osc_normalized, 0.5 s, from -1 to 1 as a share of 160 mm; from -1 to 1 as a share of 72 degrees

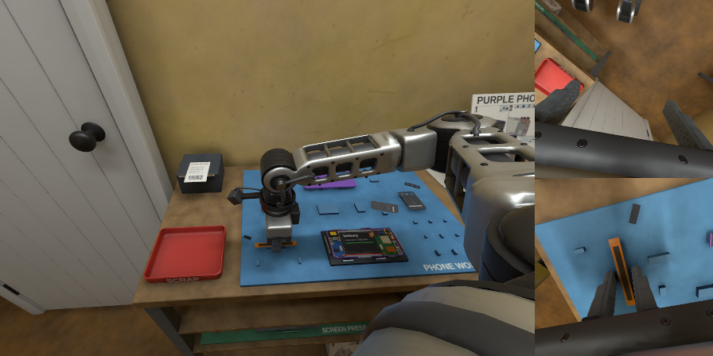R 355 -244 28, 0 0 -100, 85 -52 0, 22. L 300 150 305, 0 0 -100, 0 100 0, 110. Base. Head -35 39. Camera 110 -49 478, 63 -44 -64, -57 -82 0

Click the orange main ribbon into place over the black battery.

[0.000, 0.000, 0.000, -0.003, -0.004, 0.001, 0.85, 0.000, 0.000, 0.000, 0.000, 0.000, 0.000, -1.00, 0.000, 0.000, 0.000, 0.000, 0.000]
